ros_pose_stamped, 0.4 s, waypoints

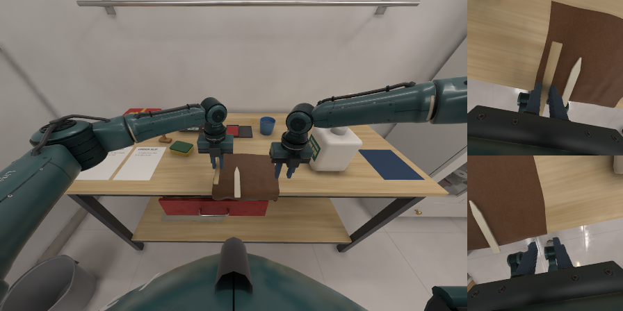R 461 -166 839, 0 0 -100, 0 -100 0, 30. L 510 58 833, -1 1 -100, -1 -100 -1, 15. Base. Head 0 42. Camera 113 0 1238, 74 0 -67, 0 -100 0
right_pose: {position: {x: 0.4607, y: -0.1665, z: 0.8390}, orientation: {x: -1.000, y: 0.000, z: 0.000, w: 0.002}}
right_gripper: {position: 0.0301}
left_pose: {position: {x: 0.5097, y: 0.0577, z: 0.8331}, orientation: {x: -1.000, y: 0.007, z: 0.005, w: 0.003}}
left_gripper: {position: 0.0151}
base: {forward: 0.0000, left: 0.0000, turn_left: 0.000}
head: {pan: 0.000, tilt: 0.734}

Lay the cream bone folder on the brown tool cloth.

right_pose: {position: {x: 0.4563, y: -0.1825, z: 0.8393}, orientation: {x: -1.000, y: -0.001, z: 0.000, w: -0.001}}
left_pose: {position: {x: 0.5100, y: -0.0045, z: 0.8123}, orientation: {x: -1.000, y: 0.007, z: 0.004, w: 0.002}}
left_gripper: {position: 0.0104}
base: {forward: 0.0000, left: -0.0002, turn_left: 0.000}
head: {pan: -0.003, tilt: 0.734}
